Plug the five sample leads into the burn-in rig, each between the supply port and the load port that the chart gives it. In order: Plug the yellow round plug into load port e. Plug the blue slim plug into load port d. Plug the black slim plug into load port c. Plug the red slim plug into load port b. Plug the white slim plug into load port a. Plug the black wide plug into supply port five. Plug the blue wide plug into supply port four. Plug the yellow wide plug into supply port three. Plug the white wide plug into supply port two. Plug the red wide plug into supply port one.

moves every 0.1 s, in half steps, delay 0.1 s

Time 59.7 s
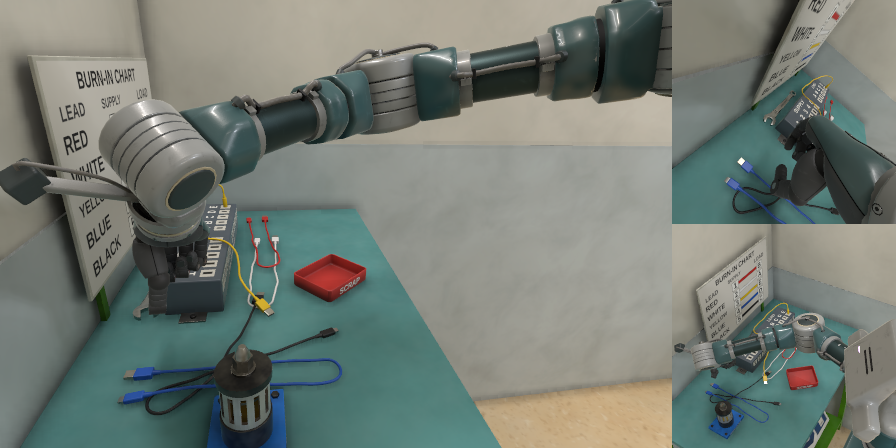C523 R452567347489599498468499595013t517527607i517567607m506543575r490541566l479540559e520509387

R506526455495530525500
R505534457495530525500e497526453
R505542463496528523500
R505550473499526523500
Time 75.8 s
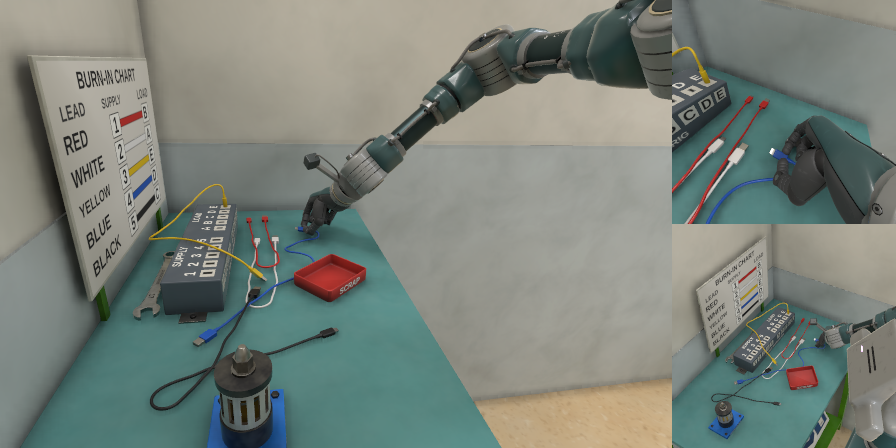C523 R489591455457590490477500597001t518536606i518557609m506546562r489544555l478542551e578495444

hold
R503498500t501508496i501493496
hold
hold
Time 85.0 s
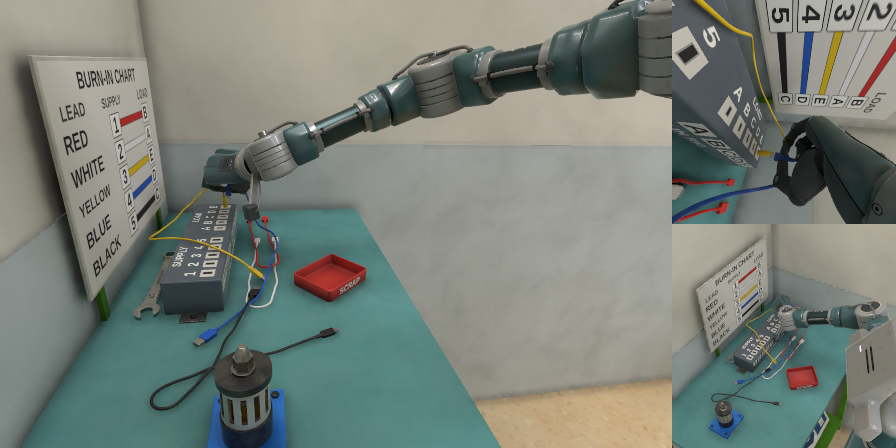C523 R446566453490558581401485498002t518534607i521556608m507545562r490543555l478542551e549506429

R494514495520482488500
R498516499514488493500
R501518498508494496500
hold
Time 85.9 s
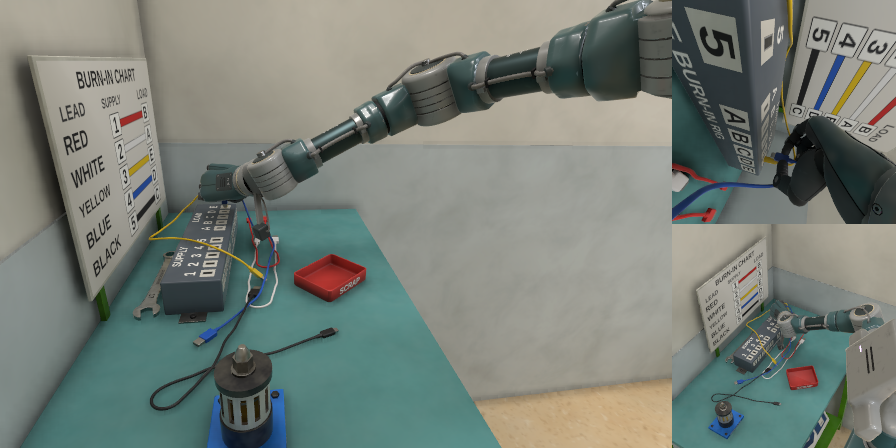C523 R443571453484545588401496483002t517534607i519556608m507545562r490543555l478542551e547508427

R502508494
R501504496
hold
hold
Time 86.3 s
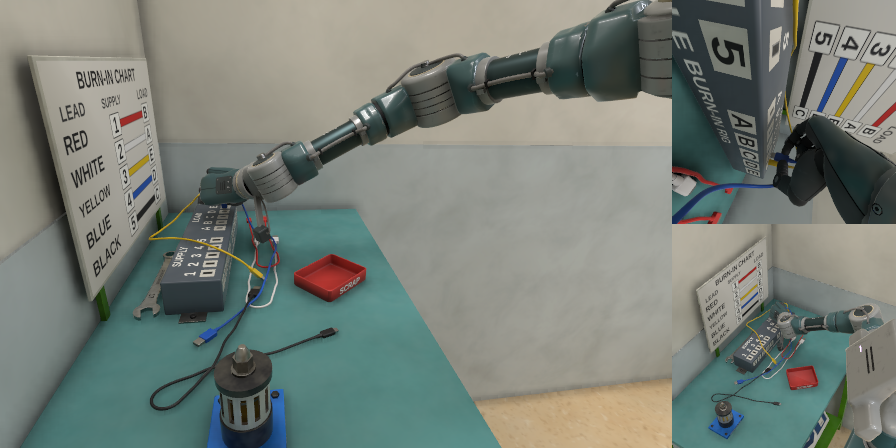C523 R443573452483547587402496483002t517534607i519556608m507545562r490543555l478542551e547509426

hold
hold
hold
R503496500
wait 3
R503498497
R503500497
hold
R503500497
R504502498
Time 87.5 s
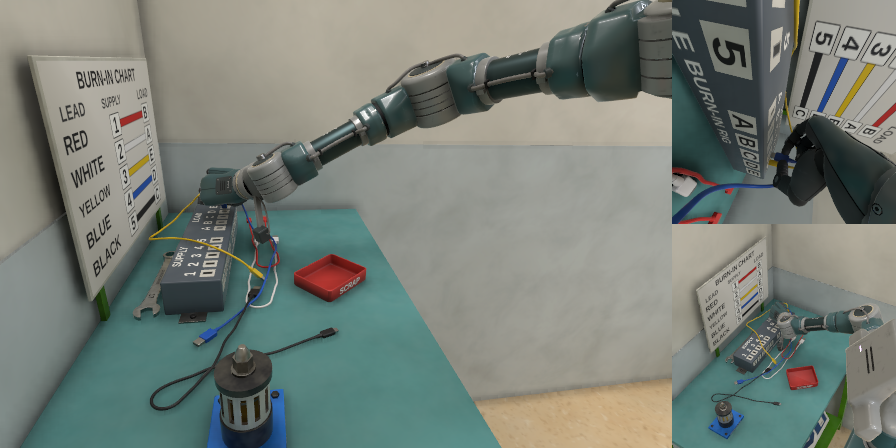C523 R443573452483547587402496483002t517534607i519556608m507545562r490543555l478542551e547509426

R504504498
R503504500
R501504498
Rt501510495
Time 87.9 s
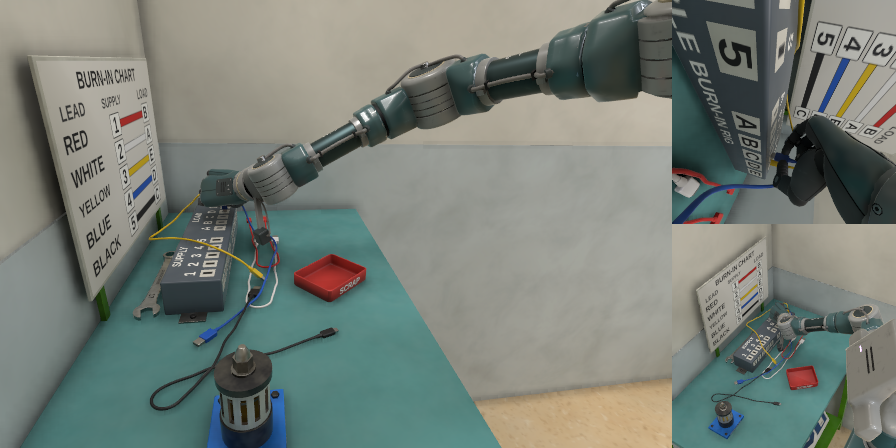C523 R443574452483547587402496483002t517534607i519556608m507545562r490543555l478542551e547509426

Rt502512494i502489494
Rt502513493i502487492
Rt502515492i502486491
Rt502516491i501484490
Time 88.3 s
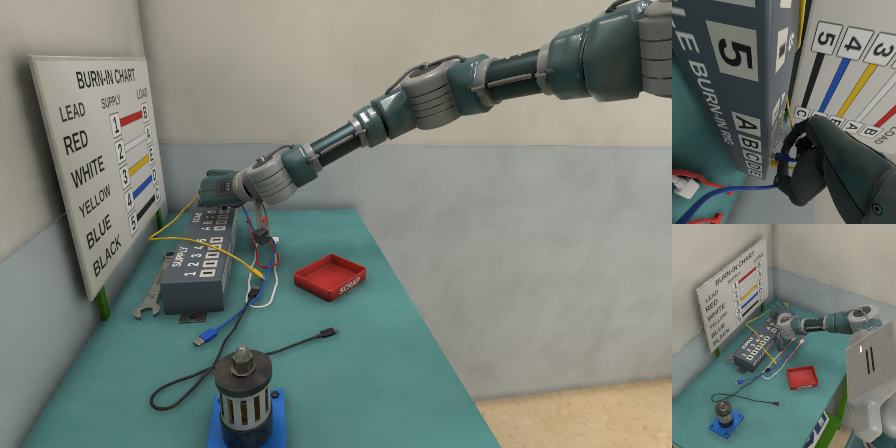C523 R443574452483547587402496483001t517534606i521556608m507545562r490543555l478542551e546510426

Rt503518490i502483489
R504500498
R504494498
R503488497t503516491i503484490
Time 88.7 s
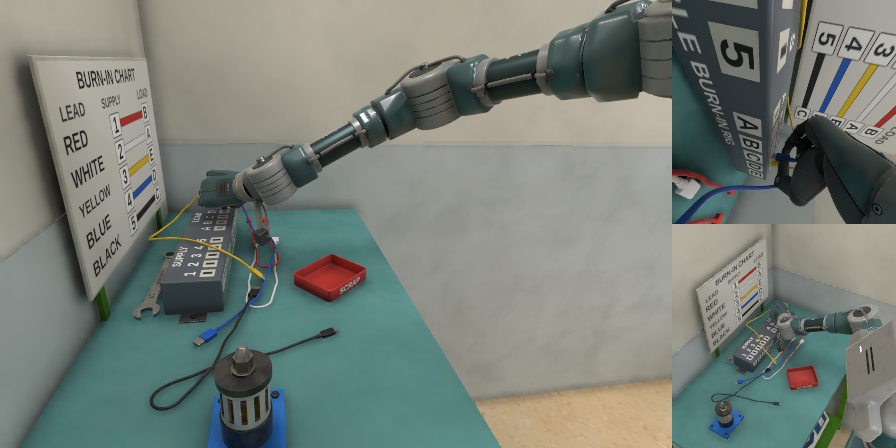C523 R443574452483547587402496483001t516534606i518556609m507545562r490543555l478542551e547510426

R503486497i503485490
Rt502511494i502489493
R501496498t502509496i501491495
hold
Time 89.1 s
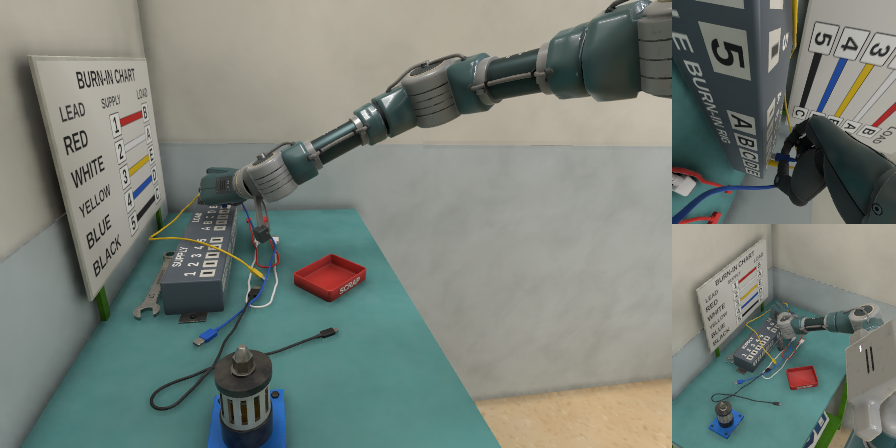C523 R443572452483547587402496483001t516534606i519556609m507545562r490543555l478542551e547509426

R501500498
R503502500
R504504498
R503504497
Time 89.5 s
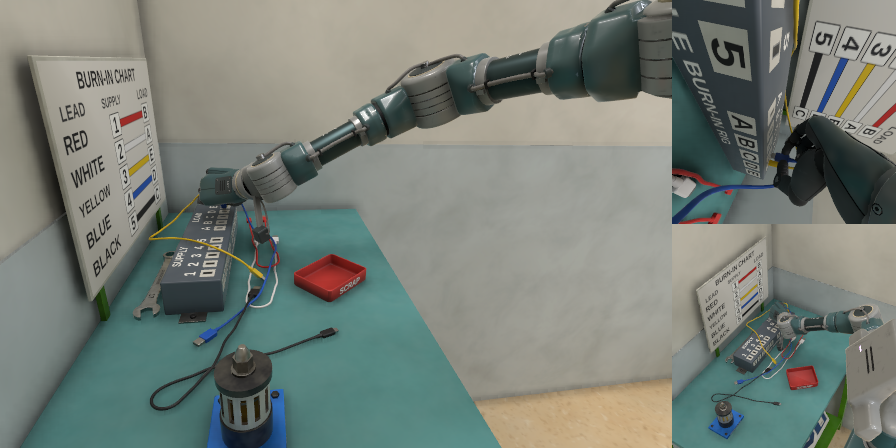C523 R443573452483547587402496483002t517534607i519556609m507545562r490543555l478542551e547509426

R503504497
R503504497
Rt502510495i502490494
Rt502512494i502489493
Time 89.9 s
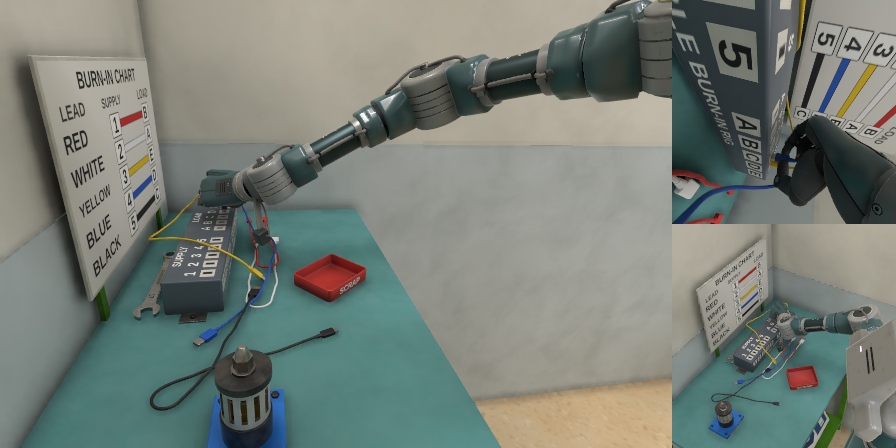C523 R443574452483547587402496483002t517534607i519556609m507545562r490543555l478542551e546510426

R503502500t502514493i502487492
Rt502515492i503486491
Rt503517491i503484490
Rt503518489i502483488
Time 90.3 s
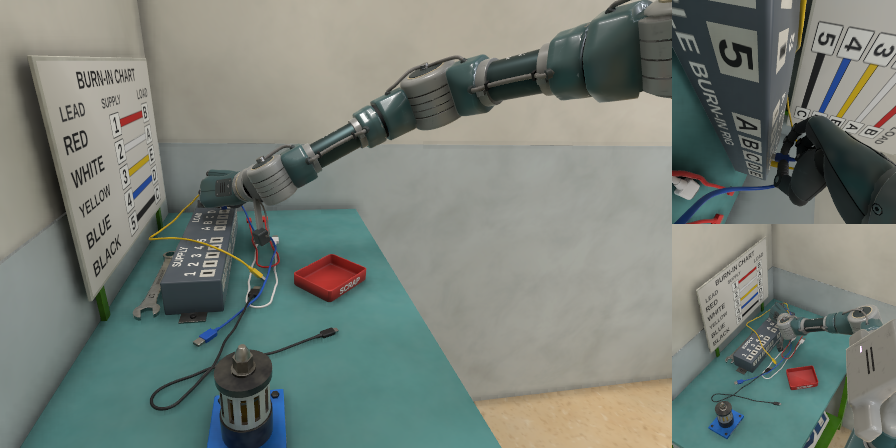C523 R443574452483547587402496483001t516534607i520556609m507545562r490543555l478542551e546510425

hold
R501492498
R501486498
R501486498t503516491i503484489
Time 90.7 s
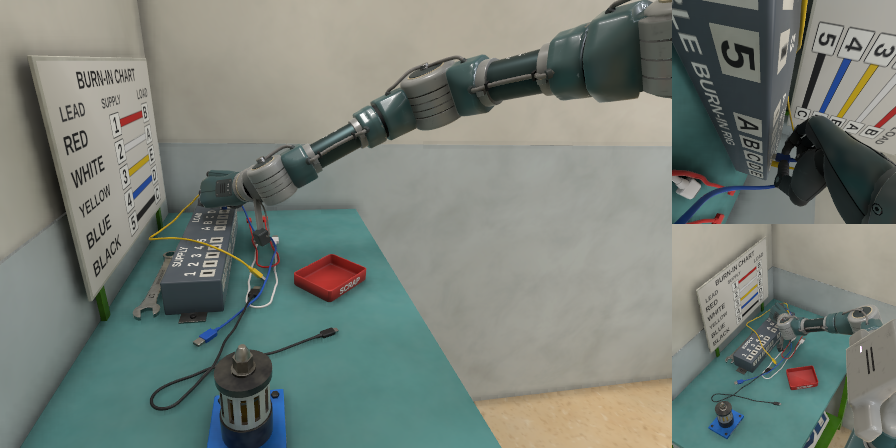C523 R443574452483547587402496483001t516534607i518557609m507545562r490543555l478542551e547510426

Rt502512494i502488493
Rt502509496i502491495
R501498498
R501500498
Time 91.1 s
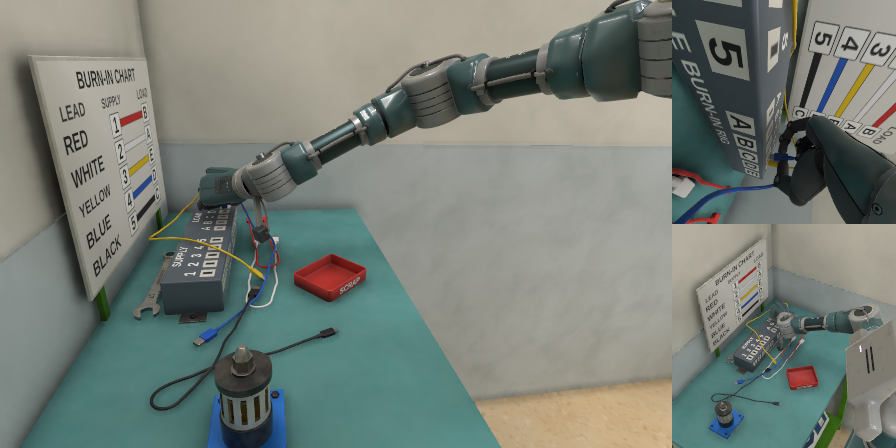C523 R443572452483547587402496483001t517534607i524556609m507545562r490543555l478542551e547509426

R503502497
R504504498
R504504498
R503504497
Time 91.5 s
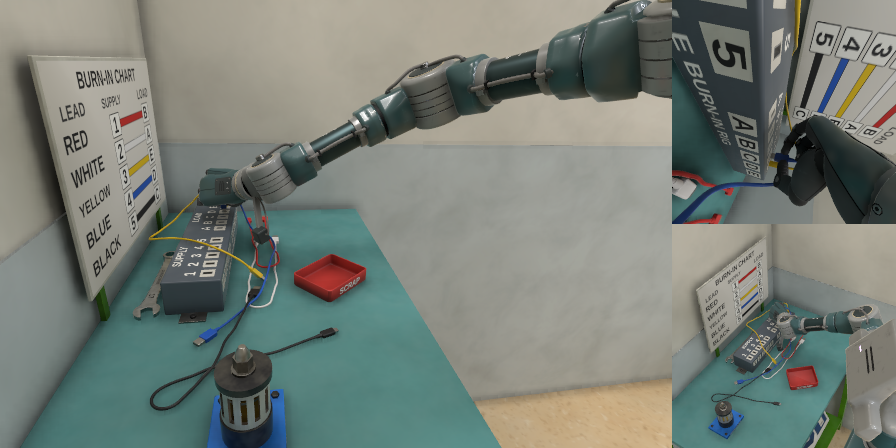C523 R443573452483547587402496483001t517534607i520556609m507545562r490543555l478542551e547510426

R501504498
R501504498t502510495i501490494
Rt502512494i501488493
Rt503514493i502487492
